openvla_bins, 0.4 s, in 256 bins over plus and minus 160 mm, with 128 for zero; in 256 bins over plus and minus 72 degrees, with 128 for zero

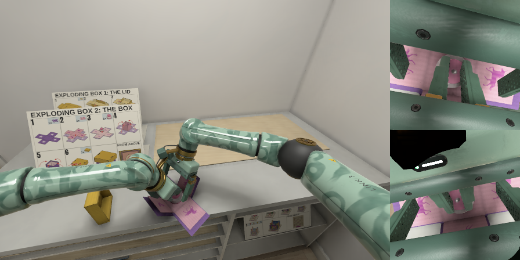R -74 198 522, -32 92 23, -71 -39 58, 106. L -70 212 537, 36 51 78, 71 39 -58, 16. Base. Camera 530, 0 -83 -56

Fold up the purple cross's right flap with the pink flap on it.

133 113 124 128 128 128 245 125 114 115 128 128 128 37 128 128 128
